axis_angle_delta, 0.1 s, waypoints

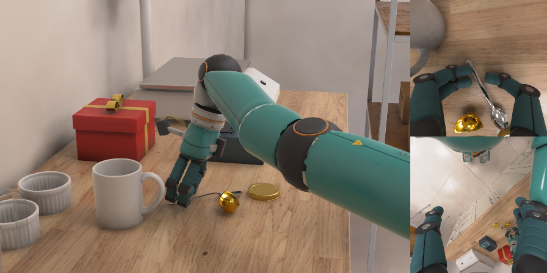R 304 15 353, 0 0 -100, 0 100 0, 126, tips 0 -75 146, 12 74 147, -12 74 147. L 725 289 2, 11 27 -96, 63 -77 -14, 19, tips 0 18 129, 12 -18 130, -12 -18 130. Camera -119 778 459, 80 -51 -33, -54 -84 -1

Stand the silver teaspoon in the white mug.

right position: 0.0 0.0 0.0
left position: 0.0 0.0 -0.1; rotation: 0.52 0.82 -0.24 0.2; gripper: 1.0; thumb: 0.0 -0.4 0.0; index: 0.0 0.5 0.0; middle: 0.0 0.5 0.0
